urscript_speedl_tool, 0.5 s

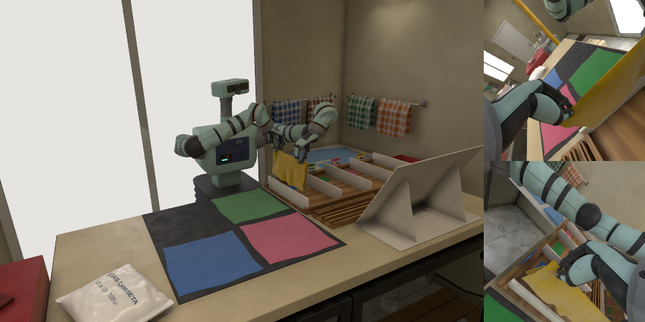R 133 401 1386, 0 100 -1, 90 0 43, 0, tips 12 36 103, 17 47 104, 4 47 104. L 216 401 1208, 0 100 0, 91 0 42, 0, tips 14 -36 103, 18 -48 105, 4 -46 104. Base. Camera 589, -2 31 95, 100 5 0

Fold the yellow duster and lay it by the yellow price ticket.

speedl(in_tool([-0.001, 0.001, 0.000, 0.00, 0.00, 0.00]), a=5) # right
rq_move(255) # right
set_thumb([0.000, 0.000, 0.000]) # right
set_index([0.000, 0.000, 0.000]) # right
set_middle([0.000, 0.000, 0.000]) # right
speedl(in_tool([-0.001, 0.001, 0.001, 0.00, 0.00, 0.00]), a=5) # left
rq_move(255) # left
set_thumb([0.000, 0.000, 0.000]) # left
set_index([0.000, 0.000, 0.000]) # left
set_middle([0.000, 0.000, 0.000]) # left
set_base([0.013, 0.316, -0.011])
